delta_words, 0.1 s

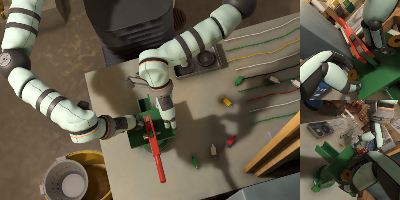R -162 1082 275, 0 100 0, 96 0 26, 30, tips 12 18 104, 20 61 105, 5 60 105. L -52 1084 304, -1 100 0, -38 -1 92, 30, tips 13 -18 104, 20 -60 105, 6 -61 105. Base. Camera 1303, -9 94 32, 100 9 0

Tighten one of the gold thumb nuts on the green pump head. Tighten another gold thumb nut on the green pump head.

R right 2 away 1 ccw 15 close 6t501503500i500497500m500496500 L up 1 ccw 15 tipright 1 close 7t500497500i500502500m500502501 B500500500
